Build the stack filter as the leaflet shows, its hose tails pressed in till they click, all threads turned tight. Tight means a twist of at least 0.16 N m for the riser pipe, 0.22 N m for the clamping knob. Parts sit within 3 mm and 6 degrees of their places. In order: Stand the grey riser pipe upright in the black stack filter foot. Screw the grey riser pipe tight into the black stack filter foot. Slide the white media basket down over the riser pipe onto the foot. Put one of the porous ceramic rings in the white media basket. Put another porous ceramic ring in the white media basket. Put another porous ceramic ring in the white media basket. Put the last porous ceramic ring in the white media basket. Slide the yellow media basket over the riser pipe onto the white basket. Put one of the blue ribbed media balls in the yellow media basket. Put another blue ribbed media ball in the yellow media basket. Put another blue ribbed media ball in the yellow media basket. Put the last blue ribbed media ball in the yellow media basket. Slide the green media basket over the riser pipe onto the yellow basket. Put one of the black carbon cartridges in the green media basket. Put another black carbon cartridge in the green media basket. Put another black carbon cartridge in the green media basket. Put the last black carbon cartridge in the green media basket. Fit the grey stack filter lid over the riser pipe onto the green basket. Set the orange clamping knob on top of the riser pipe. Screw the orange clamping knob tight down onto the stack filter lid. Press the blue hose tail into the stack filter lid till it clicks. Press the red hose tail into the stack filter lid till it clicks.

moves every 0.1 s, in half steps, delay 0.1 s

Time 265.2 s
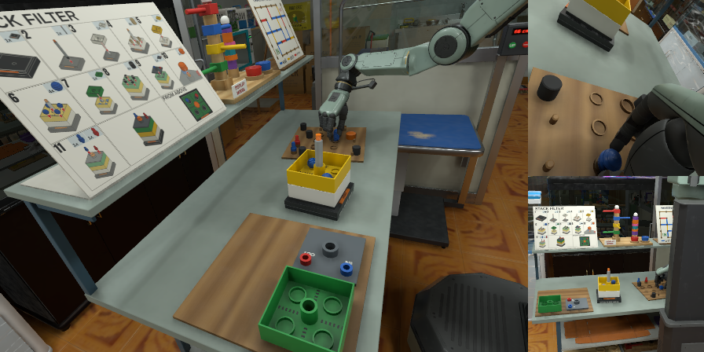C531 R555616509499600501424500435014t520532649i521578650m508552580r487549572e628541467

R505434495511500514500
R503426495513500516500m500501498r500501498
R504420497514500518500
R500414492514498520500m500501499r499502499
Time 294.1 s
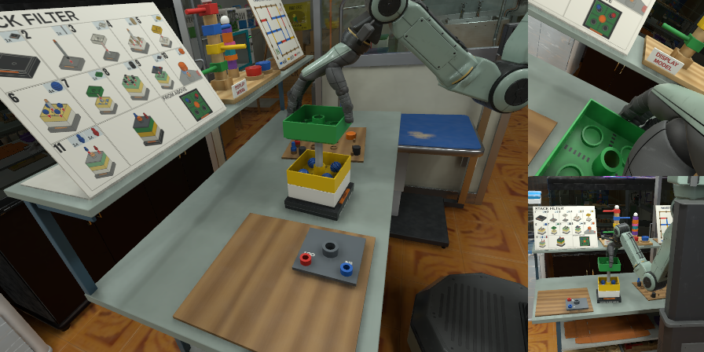C531 R526564420493599488414500550115t519483645i528629647m506628648r484628644e628557415

R500510500
R500510500
R500510502
R500510500
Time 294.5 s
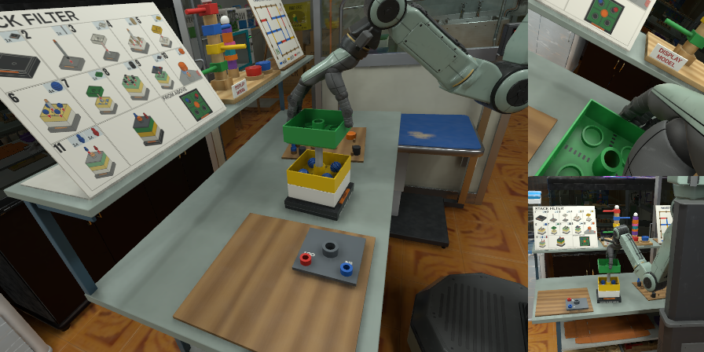C531 R525566420494599488414500551115t519483645i527630647m505628648r484628645e629558415

R500510500
R500510500
R502510500
R502512500
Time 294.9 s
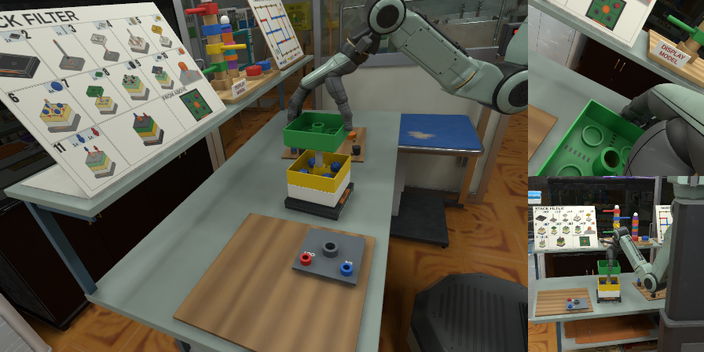C531 R525569420494599488414500551115t519483645i527630647m505628648r484628645e631558415

R500512500
R500510500
hold
hold
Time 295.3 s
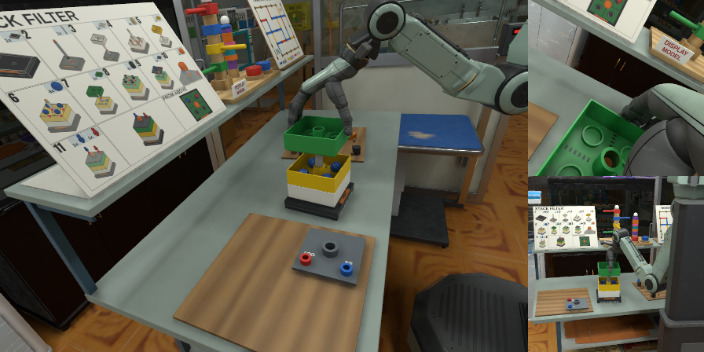C531 R525571420494599488414500551115t519483645i527630647m505628648r484628645e632559415

R500500502
R500512502
R500526500498500500500
R500536500t498514503i500486504m501493501r501495502
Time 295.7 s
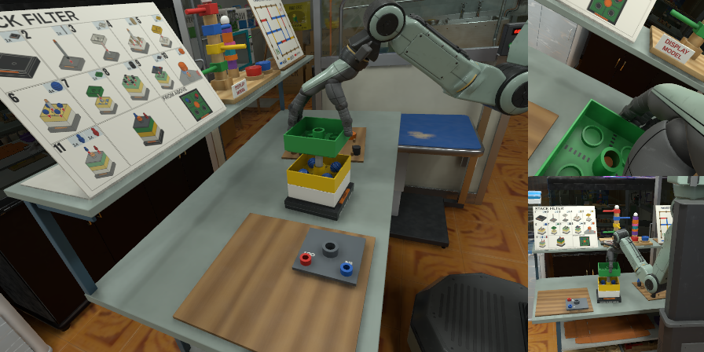C531 R525573420494599488414500551115t519483645i527630647m505628648r484628645e633559415

R500538502
R502536500
R502534500i500487504r500493502
R500526500498498500500
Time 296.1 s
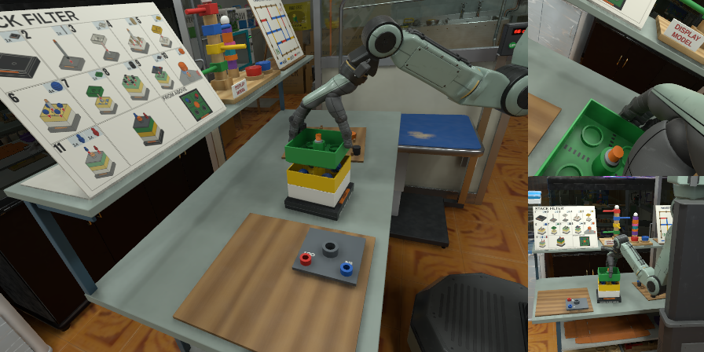C531 R525582420494599488414501551115t519483645i527629647m506628649r484628645e637560415

R500520500
R500516500500500500500
R502512500
R502506500
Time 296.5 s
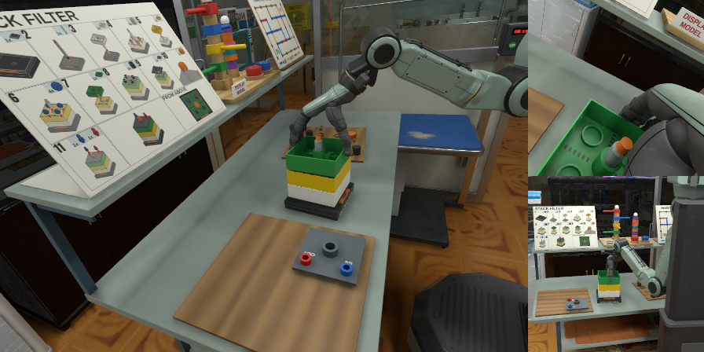C531 R525586420494599487413501550115t519483645i527629647m506628649r484628645e638561415

hold
R500502500
hold
hold
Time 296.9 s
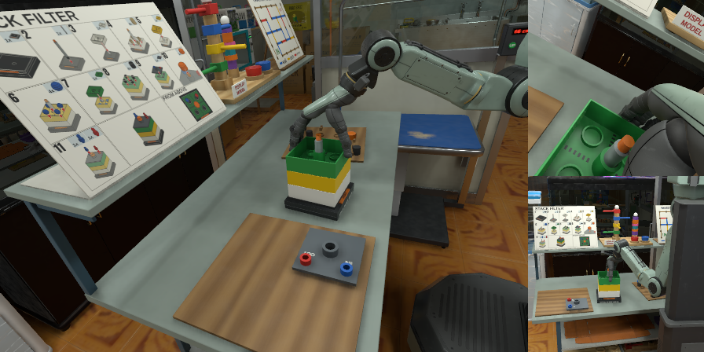C531 R525586420494599487413501550115t520483645i528629647m506628649r484628645e638561415

hold
hold
hold
hold
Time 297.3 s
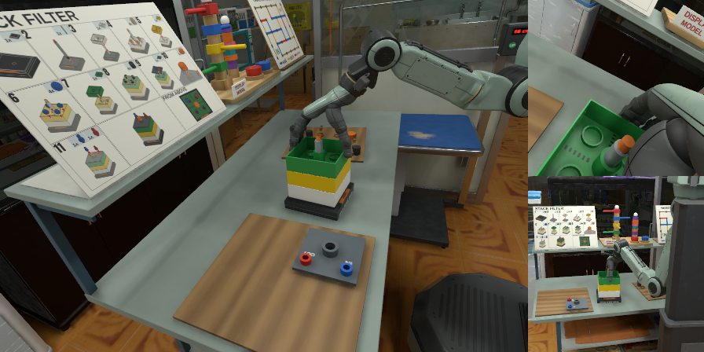C531 R525586420494599487413501550115t520483645i528629647m506628649r484628645e638561415

hold
hold
hold
hold
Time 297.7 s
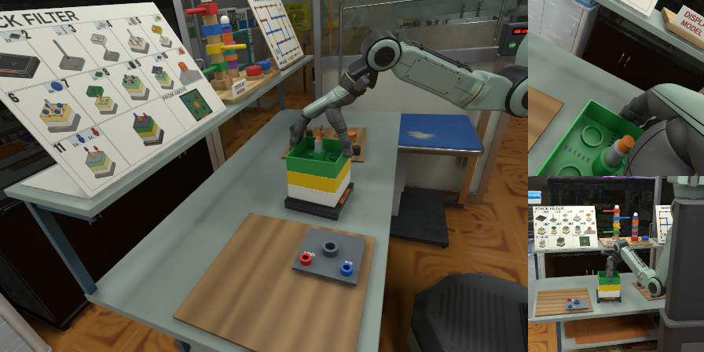C531 R525586420494599487413501550115t520483645i528629647m506628649r484628645e638561415

Rt498509502i500491503m500495501r500496501
Rt500502501i500498501m500499501r500499500
Rt500499500i500500499m500501500r500501500
Ri500500499m500501499r500501500
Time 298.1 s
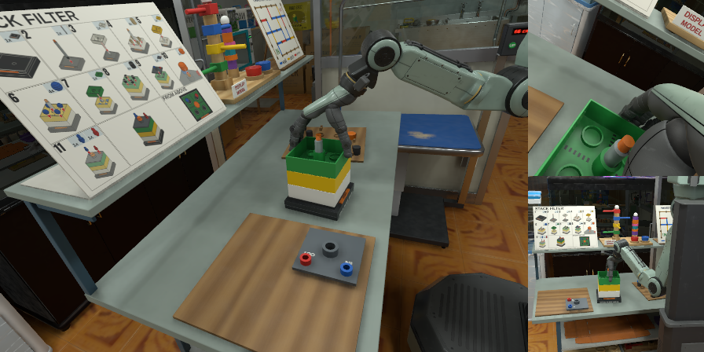C531 R525586420494599487413501550115t520481645i528631647m506629649r484628645e638561415

Rt500500499i500501499r500501499
Rm500501498r500501499
Rt500496497i500504498m500504497r500504498
R500500500t500494496i500506497m500507496r500509495
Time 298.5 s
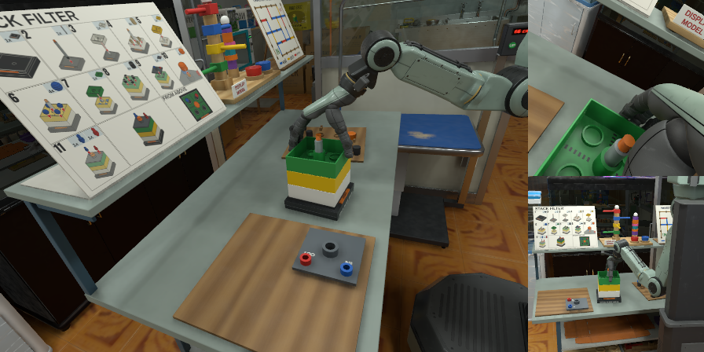C531 R525587420494599487413501550115t520480644i528632646m506630647r484630644e638561415

Rt500496497i500505497r500507495
Ri500502498
R500494500
R500480502
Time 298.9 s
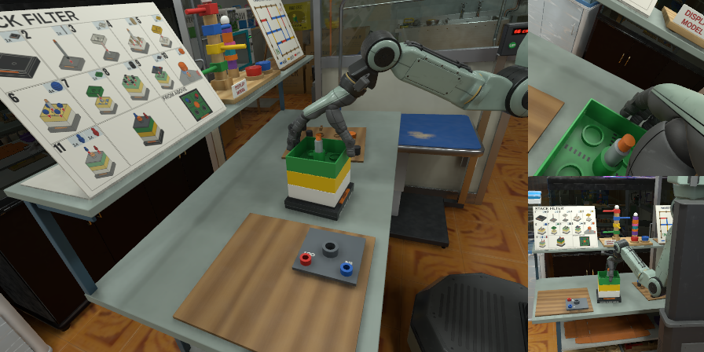C531 R525587420494599487413501550115t520476641i528637643m506637644r484637639e638561415

R502462510500498500500
R506444527502496500500
R510436547506492499500
R513434563507490496500
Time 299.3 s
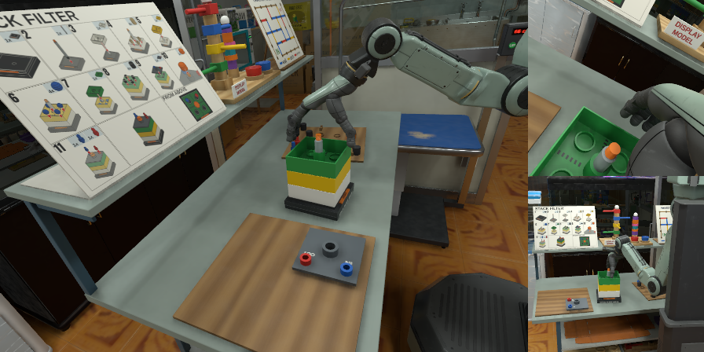C531 R526579423494599488413501549115t520476641i528636642m506637644r484637639e636560416

R514436567505490497500
R512446559505490497500
R509458545505492497500
R506472529
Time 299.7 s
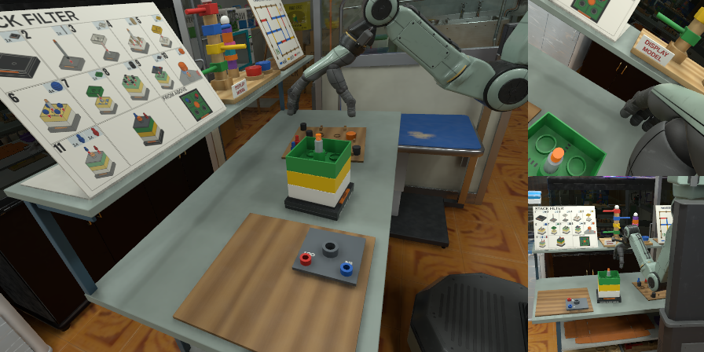C531 R529565436496600492409500542115t520476641i528637642m506637644r484637639e631558421

R504484518502498500500
R502494508
hold
hold
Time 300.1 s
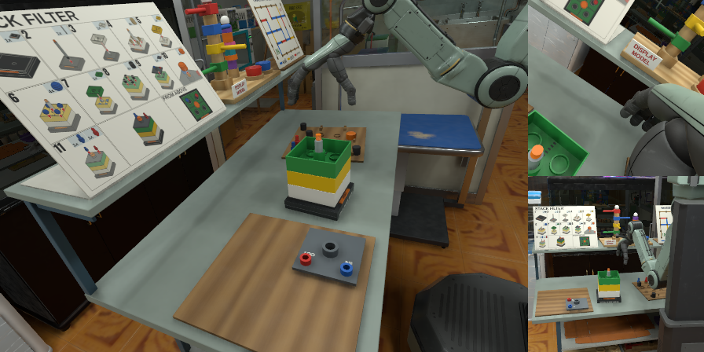C531 R530561441497600493408500540115t520476641i528637642m506637644r484637639e629557423

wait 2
Ri499500500
Rt500502502i498498502m499488502r500496501
Rt499505504i495494504m500451494r499472502
Rt500509506i494490506m501427471r501424481
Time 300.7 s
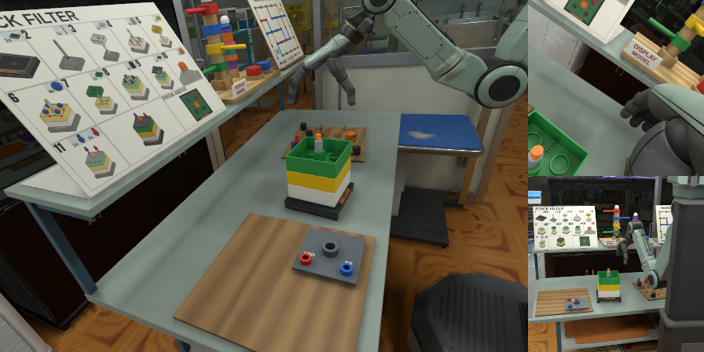C531 R530561441497600493408500540115t520476642i526636643m505629645r484635639e629557423

Rt500511505i494490504m502435454r502420453
Rt501507503m503465459r503447446
Rt500503501r502483464
Rm501497492
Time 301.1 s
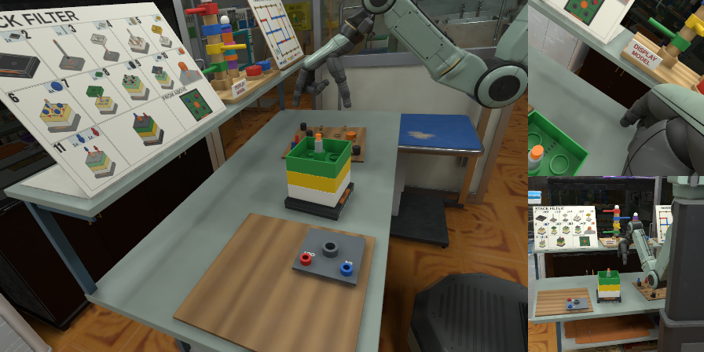C531 R530561441497600493408500540084t520487647i520625648m507554599r486550592e629557423

Rm500499493r501499492
Rr500500494
Rm500500496
hold
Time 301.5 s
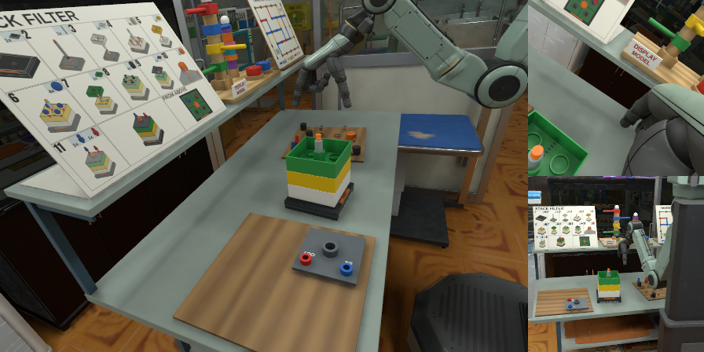C531 R530561441497600493408500540083t519487647i519625648m508553591r487548581e629557423

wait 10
R510512510500498500500t500507501i500491502
R521524524500496500500t500511501i500487502
R535540542498492500500t500513501i500486501
R546552556496490503500t500512500i500488500
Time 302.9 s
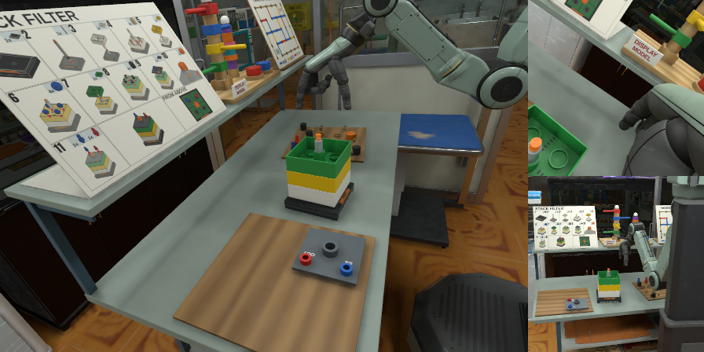C531 R533565444497600493407500538069t520495648i520614650m508553590r486548580e634559424

R553562560496490501500t500511500i500489500
R553562560498490500500t500511500i500489500
R554564562498490500500t500511500i500489500
R554564562498490500500t500511500i500489500
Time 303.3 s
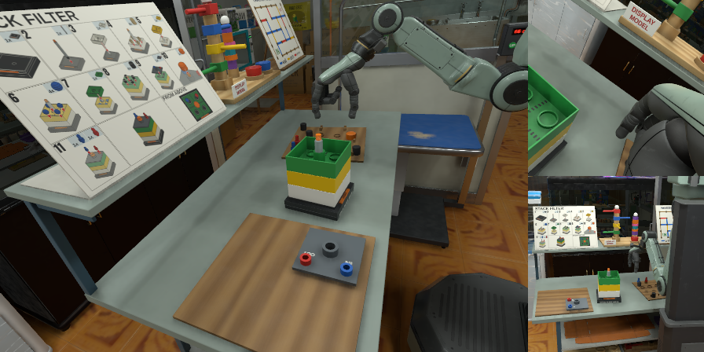C531 R545578457497600490405500530048t520509649i520600650m508553590r486548580e647562426

R553562560498490500500t500511500i500489500
R554562562498490500500t500510500i500489500
R554562562498490500500t500510500i500495500
R551562561498490500500t500508500i500496500
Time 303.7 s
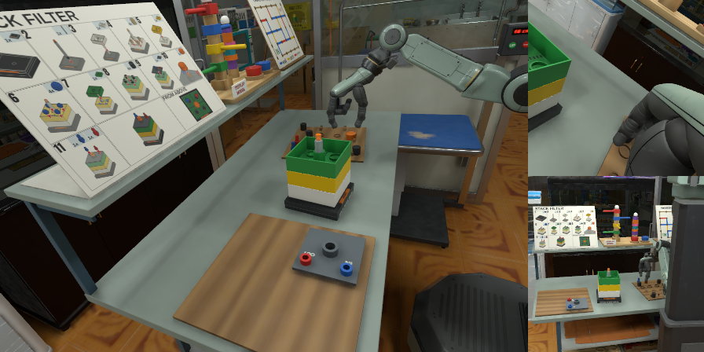C531 R555591469497599488403500523031t520521649i520588650m508553590r486548580e653564426

R546556554498492500500t500501500i500496500m500500499r500500499
R538546543500492500500i500499500
R527530531t500501500i500499500
R516518519500498500500t500504499i500496499
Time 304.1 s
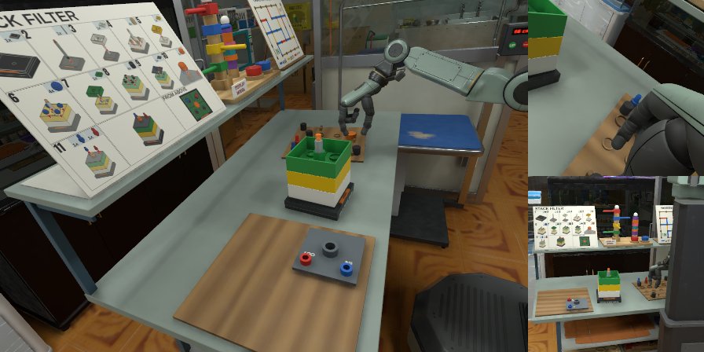C531 R566604481498599486401500515024t519525649i520584650m508553589r486548579e657564428

Rt501511498i501489498m500500497r500501497
R500502502t500501500i500501500m500500501r500500501
Rt500504500i500498500m500500501r501500500
Rt499496501i499506501m500500502r500500502
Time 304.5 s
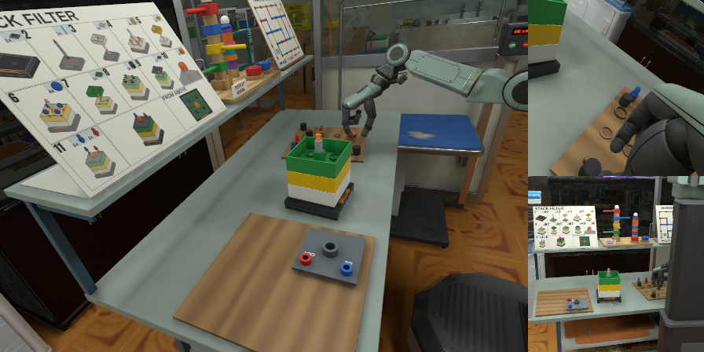C531 R568605483498599486401500515013t520533647i521578649m508553587r486549578e657564428

hold
hold
hold
hold
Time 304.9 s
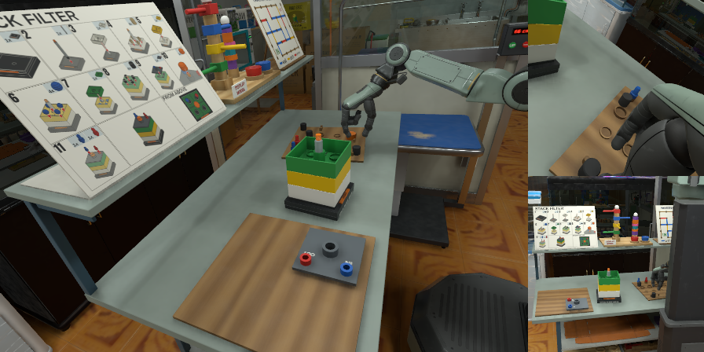C531 R568605483498599486401500515020t519529648i520583650m508553589r486549580e657564428

R500514490t500502500i500499500
R498530482t501506499i501495499m500500498r500500498
R499538484t500501500i500499500m499500500r501500500
R498536490m500500501
